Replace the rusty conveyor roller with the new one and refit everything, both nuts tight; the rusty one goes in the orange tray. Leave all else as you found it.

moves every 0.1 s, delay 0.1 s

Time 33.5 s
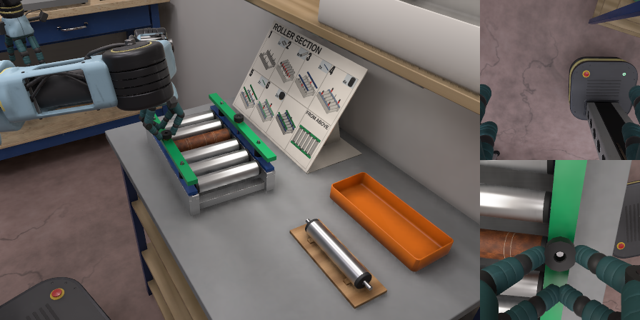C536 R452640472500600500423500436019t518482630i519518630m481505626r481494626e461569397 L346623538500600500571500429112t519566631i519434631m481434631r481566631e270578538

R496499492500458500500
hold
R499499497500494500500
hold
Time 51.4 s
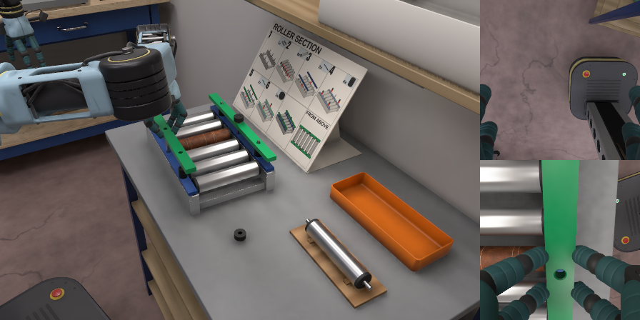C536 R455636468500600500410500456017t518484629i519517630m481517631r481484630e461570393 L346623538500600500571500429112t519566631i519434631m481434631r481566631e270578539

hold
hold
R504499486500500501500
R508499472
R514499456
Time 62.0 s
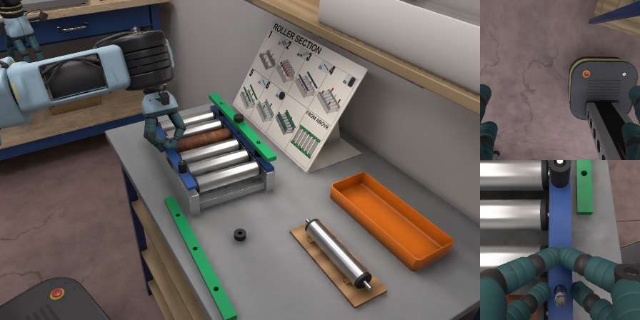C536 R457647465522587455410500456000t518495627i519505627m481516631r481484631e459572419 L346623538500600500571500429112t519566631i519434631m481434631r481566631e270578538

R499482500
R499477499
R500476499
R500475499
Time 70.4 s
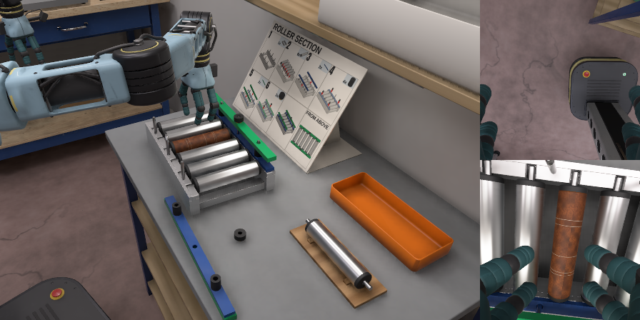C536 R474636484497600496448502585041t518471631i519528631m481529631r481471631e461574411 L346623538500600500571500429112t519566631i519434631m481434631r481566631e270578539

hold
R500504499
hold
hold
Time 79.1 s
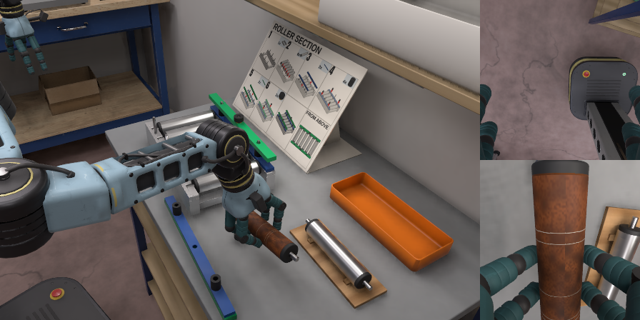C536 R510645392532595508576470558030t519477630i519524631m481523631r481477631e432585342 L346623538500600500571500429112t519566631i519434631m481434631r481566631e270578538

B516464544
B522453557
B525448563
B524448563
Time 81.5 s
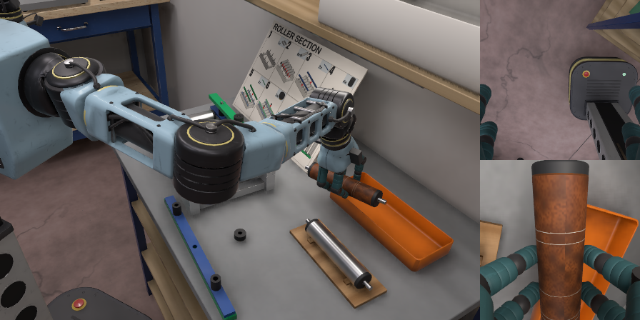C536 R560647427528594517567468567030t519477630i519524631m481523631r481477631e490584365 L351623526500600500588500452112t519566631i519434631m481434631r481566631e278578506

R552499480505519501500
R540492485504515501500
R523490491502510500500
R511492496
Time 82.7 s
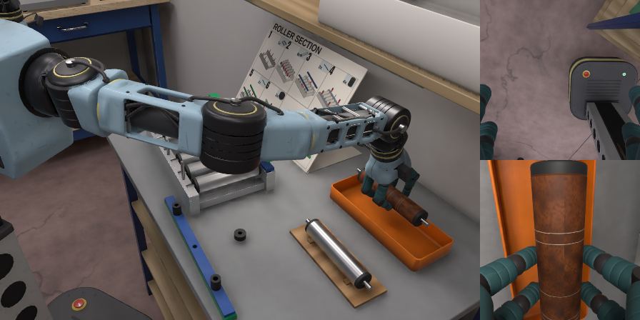C536 R582648420530594516583466545030t518477630i519523630m481523631r481477631e497582378 L351623526500600500588500452112t519566631i519434631m481434631r481566631e278578506

R509532506
R505530503
R502525500
R500519499
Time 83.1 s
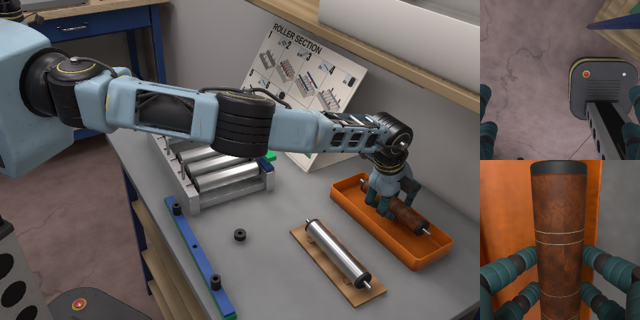C536 R586659422530594517582466546030t518477630i519523630m481523631r481477631e501584387 L351623526500600500588500452112t519566631i519434631m481434631r481566631e278578505

R499513499
R498506500500499500500
hold
hold
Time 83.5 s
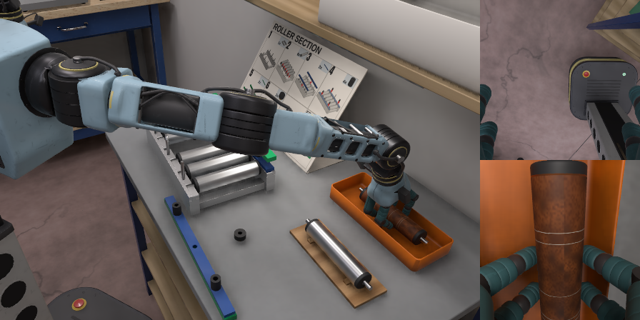C536 R586664422530594517582465546030t518477630i519523630m481523631r481477631e501585390 L351623526500600500588500452112t519566631i519434631m481434631r481566631e277578505

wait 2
R499500500t500516495i500472488m500472488r500526489
Rt500499500i500499500m500500501r500500501
Rt500498500i500502500m500502500r500498500
Rt500496500i500504500m500504500r500496500
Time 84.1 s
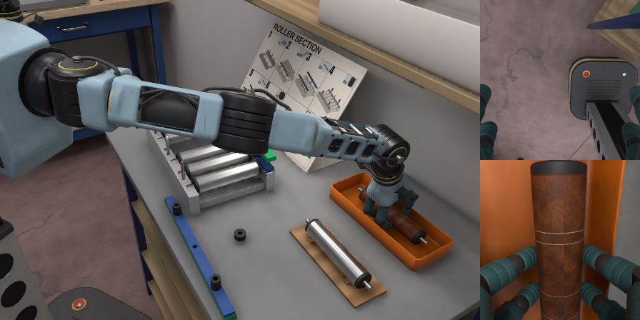C536 R586664422530594517582466546033t518475631i519525631m481525631r481475631e501586390 L351623526500600500588500452112t519566631i519434631m481434631r481566631e278578506

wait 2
Rr500497500
Rt500498500
R499500499t500497500r500497500
Rr500497500
R498493499r500497500
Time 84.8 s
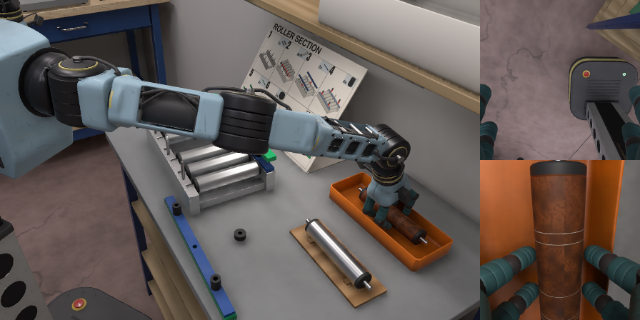C536 R586664423530594517582466546039t518473630i519528631m481528631r481473631e501586390 L351623526500600500588500452112t519566631i519434631m481434631r481566631e278578506

R498481498
R493467496
R486459492i500501500m500501500
R474461483500500501500
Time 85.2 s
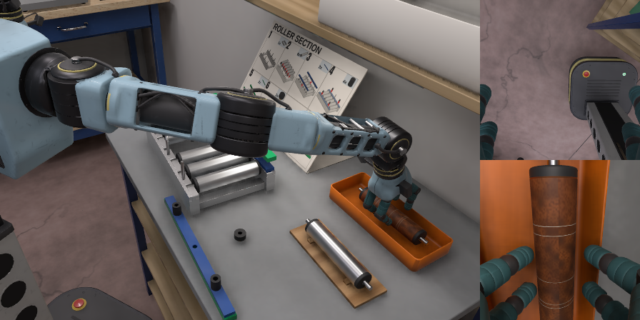C536 R585658422530594517582466546041t518471630i519528631m481528631r481471630e501584387 L351623526500600500588500452112t519566631i519434631m481434631r481566631e278578506

R462469472499501502500e473503444
R452479462497501505500i500501500m500501500e468510444
R447487456495501509500
R445491454493501514500
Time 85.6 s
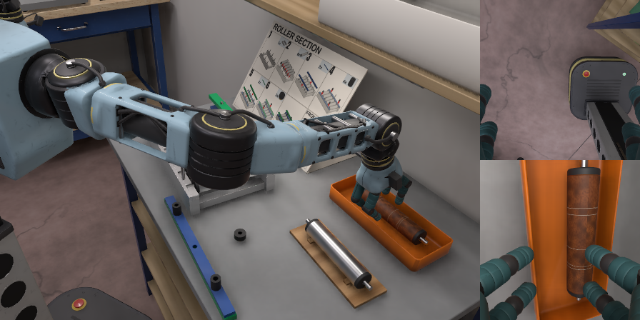C536 R573648413528595515583468546042t518470630i519529631m481529631r481470630e493584370 L351623526500600500588500452112t519566631i519434631m481434631r481566631e278578506

R445491454491502518500
R450489457490502519500
R459487464490502519500
R471489474492501516500
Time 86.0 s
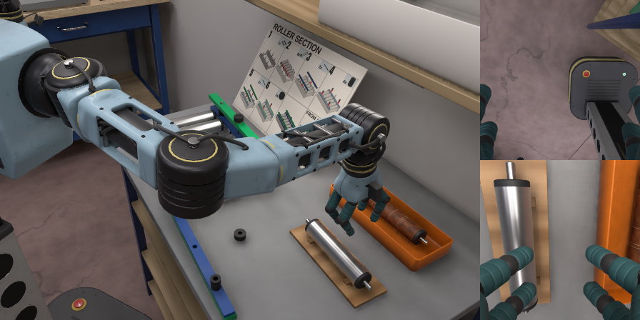C536 R558646400514599507587484547043t518470630i519529631m481529631r481470630e484586358 L351623526500600500588500452112t519566631i519434631m481434631r481566631e278578506

R483493485
hold
hold
hold
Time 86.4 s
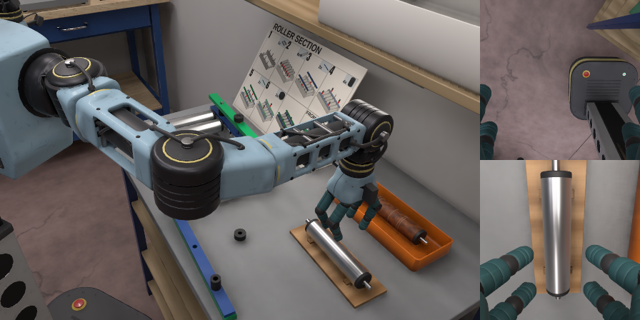C536 R551643394501600500589499546043t518470630i519529631m481529631r481470630e483585357 L351623526500600500588500452112t519566631i519434631m481434631r481566631e278578506

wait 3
R499500499
hold
hold
R498511500t500496500i500505500m500505500r500496500
R497523501e499505500
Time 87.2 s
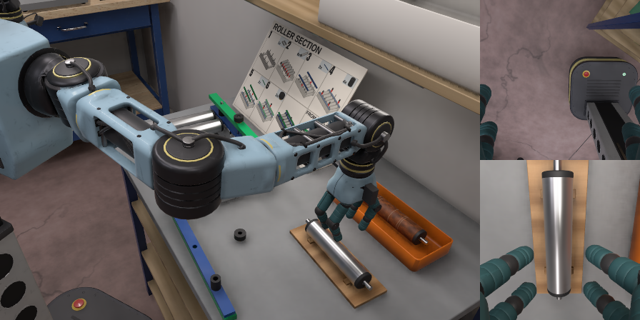C536 R551644393500600500589500546043t518470630i519529631m481529631r481470630e483585357 L351623526500600500588500452112t519566631i519434631m481434631r481566631e278578506

R497534501
R497537501
R498534500
R498530499
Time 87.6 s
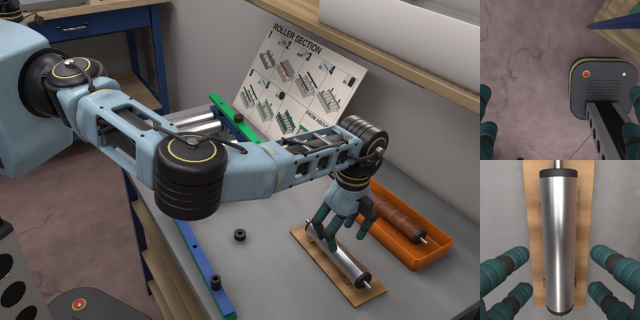C536 R550653394500600500589500546051t518467630i519534631m481534631r481467630e484586358 L351623526500600500588500452112t519566631i519434631m481434631r481566631e278578506

R498523499
R498518499
R499511499
hold
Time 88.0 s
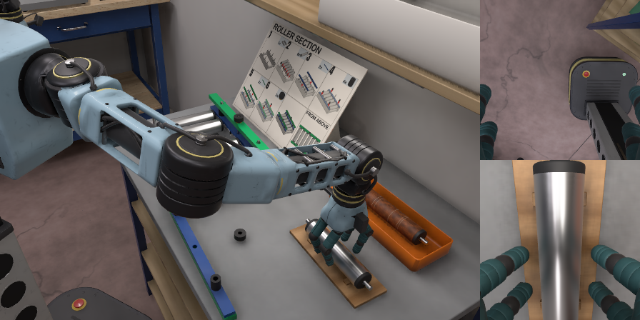C536 R550662394500600500589500546051t518467630i519534631m481534631r481467630e485586359 L351623526500600500588500452112t519566631i519434631m481434631r481566631e278578506

hold
hold
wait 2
Rt501505500i500494500m500494500r500505500
Rt501511500i500488500m500488500r500511500
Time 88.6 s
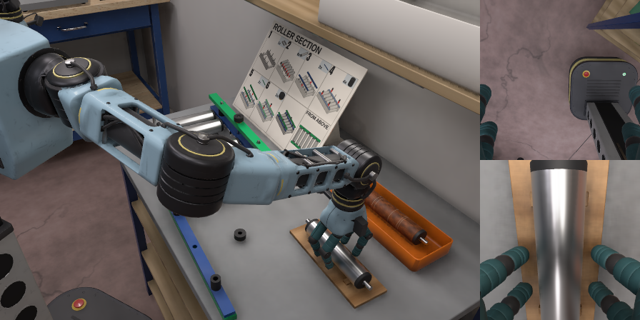C536 R550663394500600500589500546051t518467630i519534631m481534631r481467630e485586359 L351623526500600500588500452112t519566631i519434631m481434631r481566631e278578506

Rt500511500m500488500r500511500
Rt500503500i500495499m500495499r500505500
Rt500513496i500480493m500480493r500520493
Rt500525490i500463482m500462481r500537482
Rt500532484i500454472m500454471r500546472
Rm500455472r500545472
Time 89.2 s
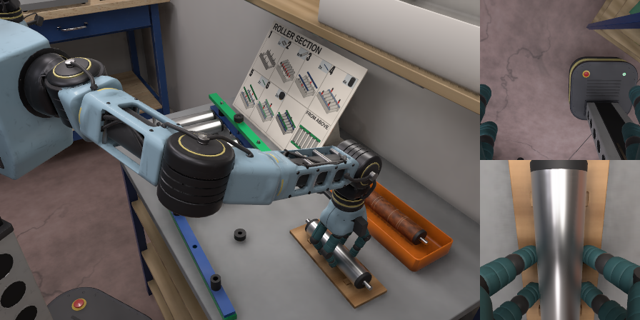C536 R550663394500600500589500546031t519476630i519524630m481524630r481476630e485586359 L351623526500600500588500452112t519566631i519434631m481434631r481566631e278578506

Ri500456472
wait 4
R499498501
hold
hold
hold
R499494500
R499488499
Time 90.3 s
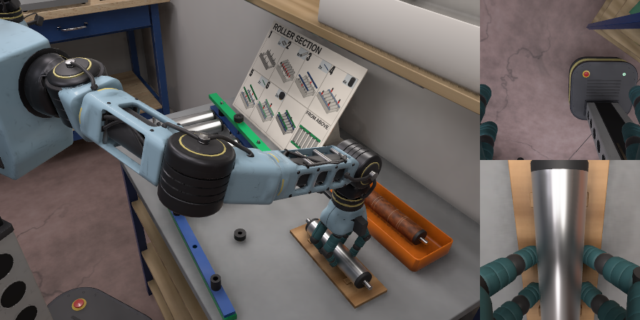C536 R550663394500600500589500546030t519477630i519523630m481523630r481477630e485586359 L351623526500600500588500452112t519566631i519434631m481434631r481566631e278578506

R498479499
R498473499
R498470499
R499473500
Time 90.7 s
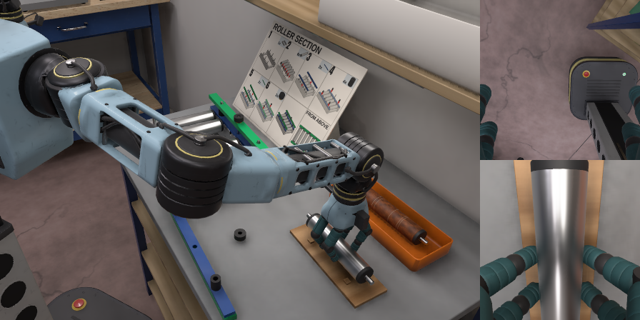C536 R550658394500600500589500547030t519477630i519524630m481523630r481477630e484586358 L351623526500600500588500452112t519566631i519434631m481434631r481566631e278578506

R499482500
R499490500
hold
hold
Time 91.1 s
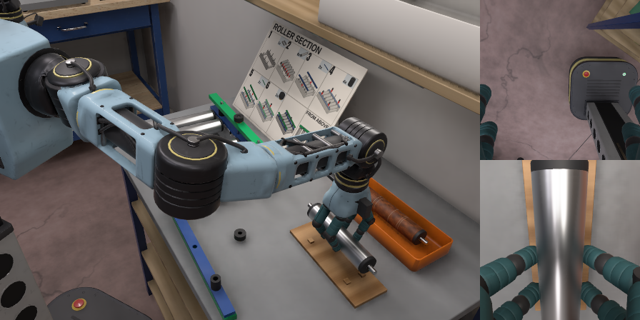C536 R550652394500600500589500547030t519477630i519524630m481523630r481477630e483585358 L351623526500600500588500452112t519566631i519434631m481434631r481566631e278578506

hold
R492495508500496500500e497504498
R484492518500491500500
R475488530499485500500
R468486537499481500500
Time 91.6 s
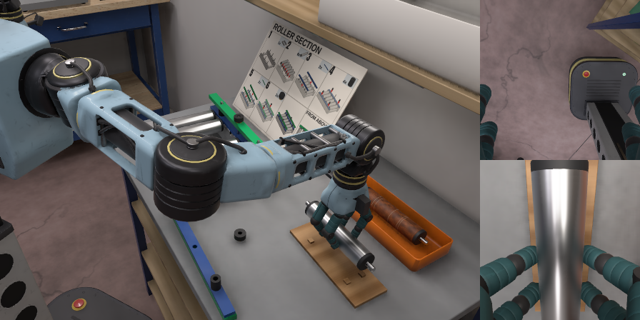C536 R549651396500600500587500550030t519477630i519524630m481523630r481477630e483586357 L351623526500600500588500452112t519566631i519434631m481434631r481566631e278578506

R465484541499478500500
R465484542499478501500t500529486
R470486536499481501500
R476489529499485501500
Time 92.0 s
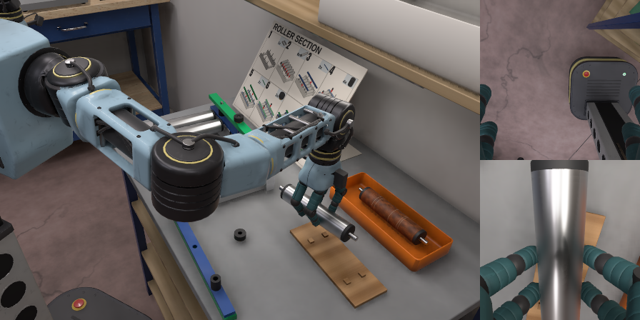C536 R538647409501600499574500568030t519477630i519523630m481523630r481477630e483585357 L351623526500600500588500452112t519566631i519434631m481434631r481566631e278578506

R484493518500491501500
hold
hold
hold
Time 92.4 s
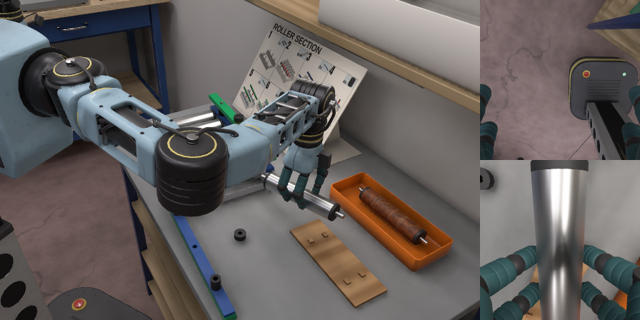C536 R533644416500600498564502576030t519477630i519523630m481523630r481477630e484584358 L351623526500600500588500452112t519566631i519434631m481434631r481566631e278578506

hold
B500501499
B497508490
B492521474
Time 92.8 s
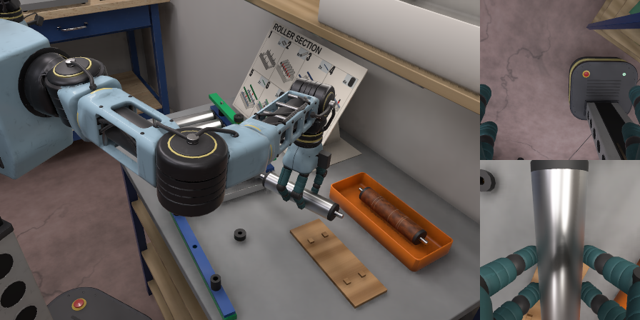C536 R532645416500600498564502577030t519477630i519523630m481523630r481477630e484584358 L351623526500600500588500452112t519566631i519434631m481434631r481566631e278578506

B487536455
B484548442
B482553436
B482552437
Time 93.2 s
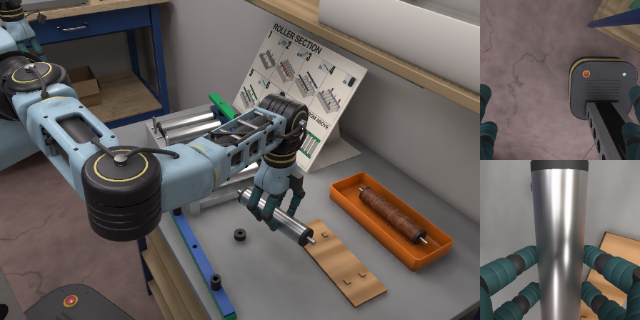C536 R514644398500600498574502568030t519477630i519523630m481523630r481477630e463584348 L349623531500600500580500441112t519566631i519434631m481434631r481566631e274578518

B484546444
B488534457
B493519476
hold
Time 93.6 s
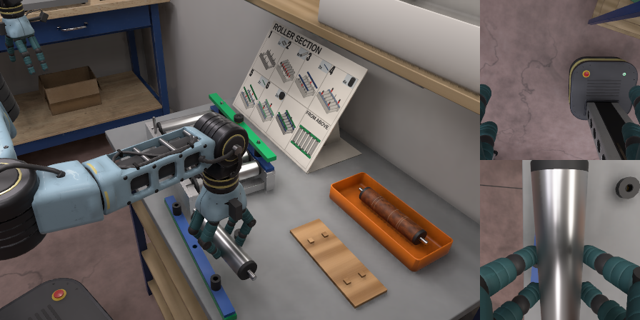C536 R491644382500600498583501556030t519477630i519523630m481523630r481477630e431584339 L347623538500600500571500429112t519566631i519434631m481434631r481566631e272578537

hold
hold
hold
hold
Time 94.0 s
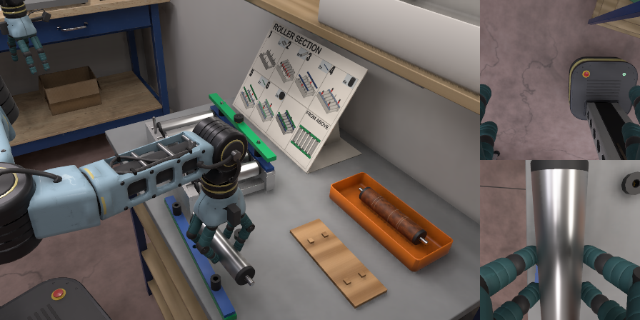C536 R492645381499600498583502556030t519477630i519523630m481523630r481477630e429584339 L348623537500600500571500429112t519566631i519434631m481434631r481566631e272578539

hold
hold
hold
hold
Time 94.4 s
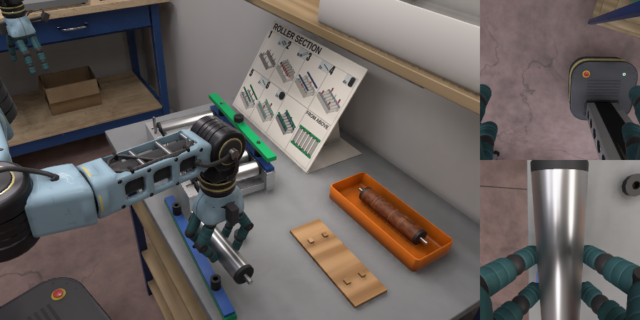C536 R491644381499600498583502556030t519477630i519523630m481523630r481477630e429584339 L348623537500600500571500429112t519566631i519434631m481434631r481566631e272578538

hold
hold
R495495513500495500500
R493492526500489501500
R489488543500482502500
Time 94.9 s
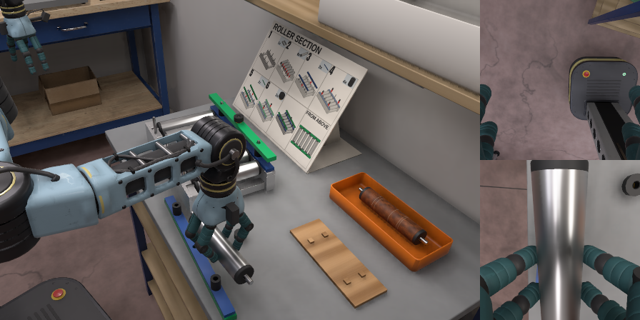C536 R491644382499600498583502556030t519477630i519523630m481523630r481477630e429584339 L348623537500600500571500429112t519566631i519434631m481434631r481566631e272578538

R487486553500478503500
R485484559500475503500
R484483560500475504500
R484483561501474504500
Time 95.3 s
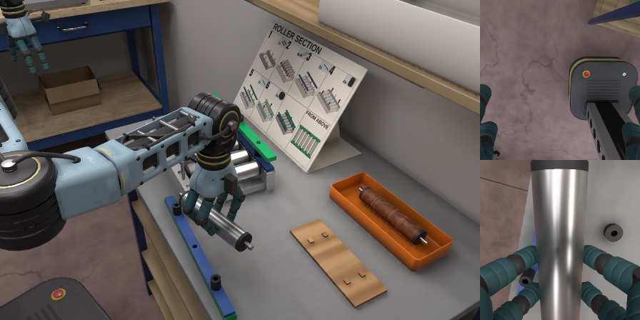C536 R488641397497600497568504573030t519477630i519523630m481523630r481477630e436583344 L348623537500600500571500429112t519566631i519434631m481434631r481566631e272578538

R484483561501475504500
R484484562501474504500
R484485562501474504500
R484487562502474504500
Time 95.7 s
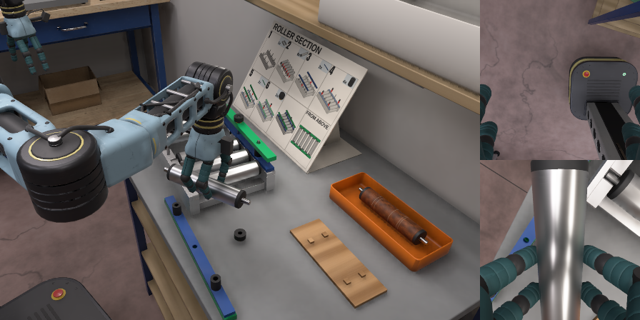C536 R483636414494600496547506588030t519477630i519523630m481523630r481477630e447581354 L348623537500600500571500429112t519566631i519434631m481434631r481566631e272578538

R484489562502475503500e528490547
R483490562502475503500e525488549
R483491563502475503500e523490552
R483493563502475503500e520493556
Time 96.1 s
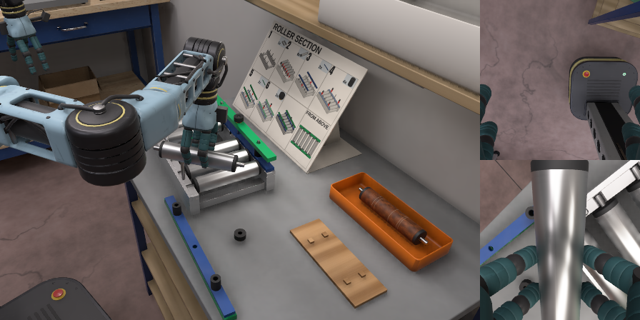C536 R478632437491599495516507598030t519477630i519524630m481523630r481477630e456578368 L348623537500600500571500429112t519566631i519434631m481434631r481566631e272577538

R483495564503474504500e516494557
R484497564503474504500e512495559
R484498564503474504500e508497562
R484499563503475503500e503497561
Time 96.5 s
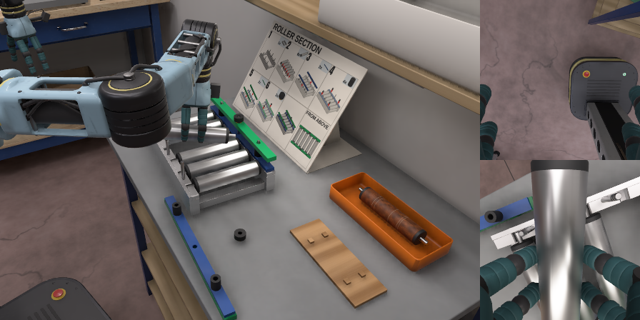C536 R473631458488599493487505599030t519477630i519524630m481523630r481477630e462576387 L348623538500600500571500429112t519566631i519434631m481434631r481566631e272577538

R484501560504476503500
R490508548503481502500
R495515533503487501500
R500515517
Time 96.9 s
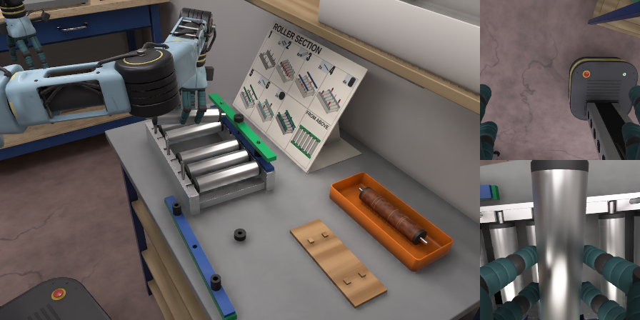C536 R468631478486599492461501592030t519477630i519524630m481523630r481477630e463575406 L348623538500600500571500429112t519566631i519434631m481434631r481566631e272578538

hold
hold
hold
hold
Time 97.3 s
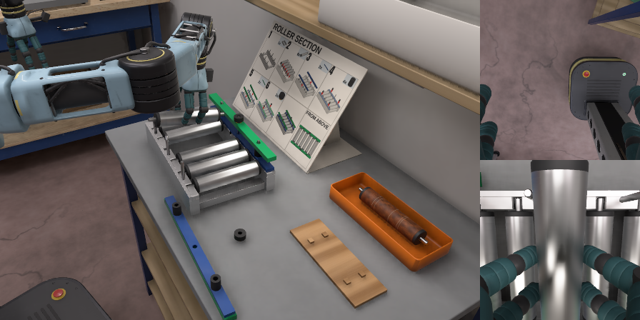C536 R468636483486599493456500590030t519477630i519524630m481523630r481477630e462577411 L348623538500600500571500429112t519566631i519434631m481434631r481566631e272578538

R500498499500500500500
hold
hold
hold
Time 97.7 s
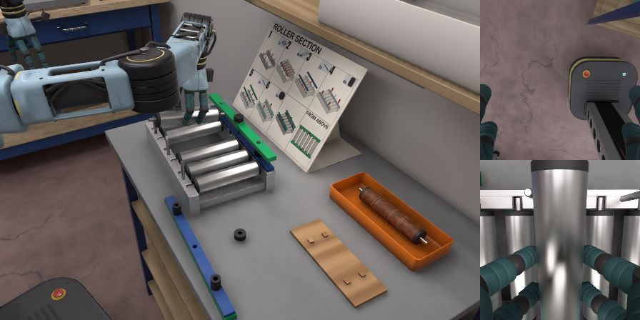C536 R468635483486599493456500590030t519477630i519524630m481523630r481477630e462577411 L348623538500600500571500429112t519566631i519434631m481434631r481566631e272578538

hold
hold
R499499498
hold
hold
R500499498t500529487m500455471r500544471
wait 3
R501506500
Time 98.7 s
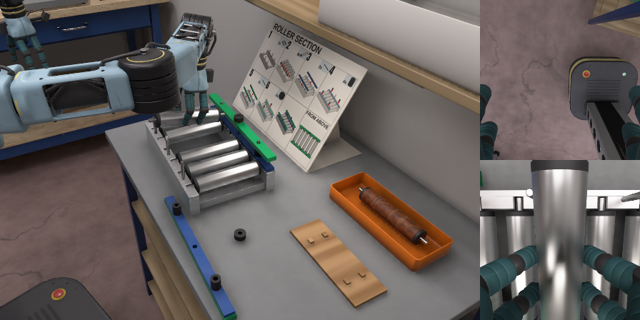C536 R468636482486599493456500590030t519477630i519524630m481523630r481477630e462577410 L348623538500600500571500429112t519566631i519434631m481434631r481566631e272578538

R503513501
R505521502
R506525502
R505527502
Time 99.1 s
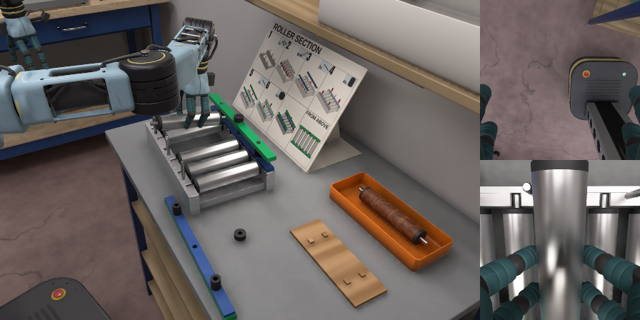C536 R469639483486599493456500590030t519477630i519524630m481523630r481477630e462579411 L348623538500600500571500429112t519566631i519434631m481434631r481566631e272578538

R503527501
R503524501
R502519500
R503511500
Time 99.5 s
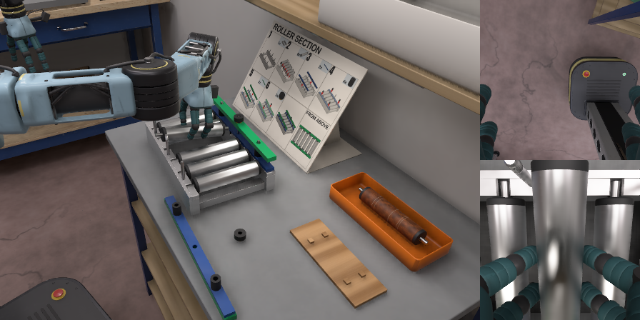C536 R471648483486599493456500590030t519477630i519524630m481523630r481477630e462583413 L348623538500600500571500429112t519566631i519434631m481434631r481566631e272578538

R503506500
R504502501
R504500502
hold
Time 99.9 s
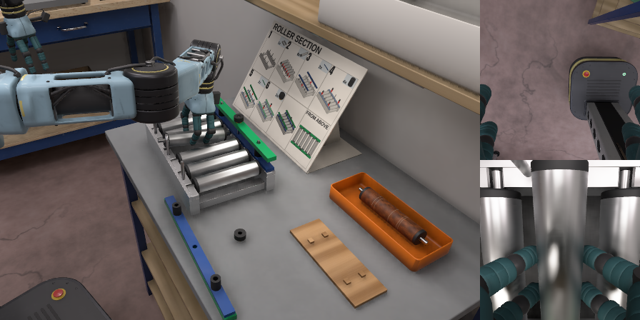C536 R472652484486599493456500590030t519477630i519524630m481523630r481477630e462585414 L348623538500600500571500429112t519566631i519434631m481434631r481566631e272578538

hold
hold
hold
R503500500501500499500e499497502
R505501501501500498500
